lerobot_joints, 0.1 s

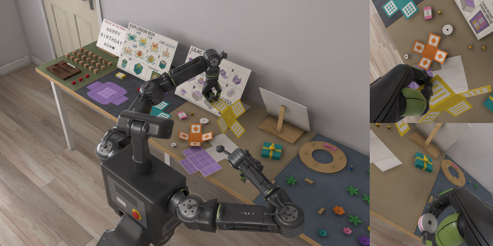R joints 112 64 -96 137 70 -82 76, 399 -206 145, 1 1 -100, 100 -1 1, 28, tips 14 26 124, 24 69 125, 6 68 125, -10 43 56, -22 42 51. L joints 112 12 -82 44 100 -111 134, 584 88 293, 10 -64 -76, 11 -75 65, 0, tips 23 -70 106, 25 -76 126, 7 -75 127, -10 -40 66, -22 -39 60. Torso joints 289. Base. Camera -589 -767 1340, 57 53 -63, 67 -74 -1
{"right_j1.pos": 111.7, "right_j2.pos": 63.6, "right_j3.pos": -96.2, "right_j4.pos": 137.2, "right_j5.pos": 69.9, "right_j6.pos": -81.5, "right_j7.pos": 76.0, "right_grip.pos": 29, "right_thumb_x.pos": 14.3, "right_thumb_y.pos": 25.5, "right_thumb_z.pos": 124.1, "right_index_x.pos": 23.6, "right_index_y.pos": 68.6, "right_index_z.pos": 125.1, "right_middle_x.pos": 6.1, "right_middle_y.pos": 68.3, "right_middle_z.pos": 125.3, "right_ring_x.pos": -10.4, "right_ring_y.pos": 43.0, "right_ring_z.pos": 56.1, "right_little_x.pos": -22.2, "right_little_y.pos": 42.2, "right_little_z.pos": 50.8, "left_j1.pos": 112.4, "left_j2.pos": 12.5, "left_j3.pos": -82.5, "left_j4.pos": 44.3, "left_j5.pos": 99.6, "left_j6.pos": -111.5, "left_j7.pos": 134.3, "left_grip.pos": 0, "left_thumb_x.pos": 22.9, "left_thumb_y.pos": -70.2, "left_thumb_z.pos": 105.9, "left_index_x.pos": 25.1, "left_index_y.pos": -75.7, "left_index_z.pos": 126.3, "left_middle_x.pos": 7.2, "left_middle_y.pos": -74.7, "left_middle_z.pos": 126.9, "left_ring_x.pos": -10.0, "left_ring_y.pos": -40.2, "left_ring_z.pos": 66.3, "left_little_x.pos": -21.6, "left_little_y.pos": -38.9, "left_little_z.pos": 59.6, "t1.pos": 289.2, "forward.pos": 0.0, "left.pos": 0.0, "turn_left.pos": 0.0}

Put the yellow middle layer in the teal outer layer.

{"right_j1.pos": 111.7, "right_j2.pos": 63.7, "right_j3.pos": -96.2, "right_j4.pos": 137.2, "right_j5.pos": 69.9, "right_j6.pos": -81.5, "right_j7.pos": 76.0, "right_grip.pos": 13, "right_thumb_x.pos": 15.8, "right_thumb_y.pos": 34.6, "right_thumb_z.pos": 122.1, "right_index_x.pos": 22.9, "right_index_y.pos": 63.6, "right_index_z.pos": 124.0, "right_middle_x.pos": 6.0, "right_middle_y.pos": 64.1, "right_middle_z.pos": 124.0, "right_ring_x.pos": -10.5, "right_ring_y.pos": 43.3, "right_ring_z.pos": 56.0, "right_little_x.pos": -21.8, "right_little_y.pos": 42.2, "right_little_z.pos": 50.7, "left_j1.pos": 112.4, "left_j2.pos": 12.5, "left_j3.pos": -82.5, "left_j4.pos": 44.3, "left_j5.pos": 99.6, "left_j6.pos": -111.5, "left_j7.pos": 134.3, "left_grip.pos": 0, "left_thumb_x.pos": 25.5, "left_thumb_y.pos": -82.9, "left_thumb_z.pos": 93.2, "left_index_x.pos": 23.6, "left_index_y.pos": -63.7, "left_index_z.pos": 124.7, "left_middle_x.pos": 6.0, "left_middle_y.pos": -67.3, "left_middle_z.pos": 125.4, "left_ring_x.pos": -10.1, "left_ring_y.pos": -40.5, "left_ring_z.pos": 66.5, "left_little_x.pos": -21.3, "left_little_y.pos": -39.0, "left_little_z.pos": 59.7, "t1.pos": 289.2, "forward.pos": 15.0, "left.pos": 60.3, "turn_left.pos": -0.1}
